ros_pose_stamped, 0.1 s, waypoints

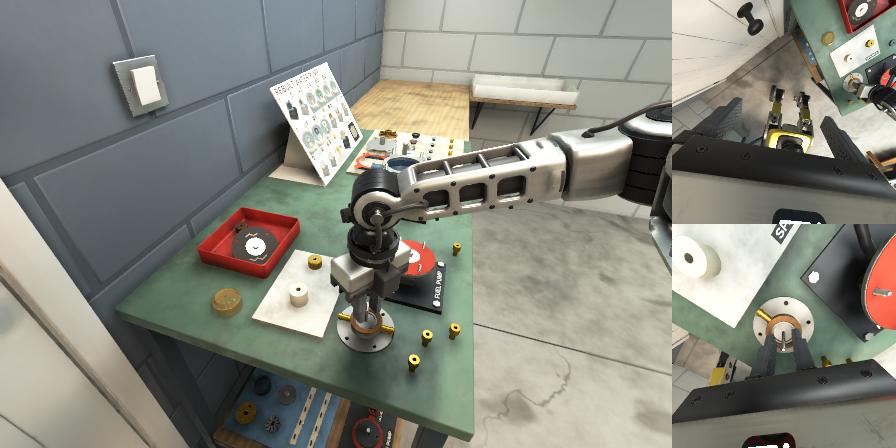R 398 -223 48, 0 0 -100, 16 -99 0, 23. L 380 136 457, 0 0 -100, 0 -100 0, 110. Base. Head -25 36. Camera 119 -37 459, 73 -34 -59, -42 -91 0
right_pose: {position: {x: 0.3980, y: -0.2229, z: 0.0480}, orientation: {x: 0.997, y: 0.080, z: 0.000, w: 0.002}}
right_gripper: {position: 0.0226}
left_pose: {position: {x: 0.3803, y: 0.1357, z: 0.4574}, orientation: {x: 1.000, y: 0.000, z: 0.001, w: 0.000}}
left_gripper: {position: 0.1100}
base: {forward: 0.0000, left: 0.0000, turn_left: 0.000}
head: {pan: -0.437, tilt: 0.628}

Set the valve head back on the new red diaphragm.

right_pose: {position: {x: 0.3979, y: -0.2229, z: 0.0489}, orientation: {x: 0.997, y: 0.081, z: -0.001, w: 0.001}}
right_gripper: {position: 0.0025}
base: {forward: -0.0006, left: 0.0001, turn_left: 0.000}
head: {pan: -0.430, tilt: 0.622}
